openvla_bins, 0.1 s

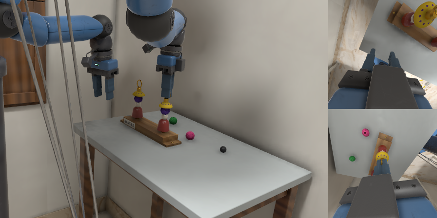R 9 -50 1066, -9 96 28, -38 23 -90, 4. L -202 -50 1132, -2 93 38, 84 22 -49, 41. Base. Camera 411, 9 -96 -28

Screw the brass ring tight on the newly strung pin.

128 128 128 124 171 141 1 128 128 128 128 128 128 111 128 128 128
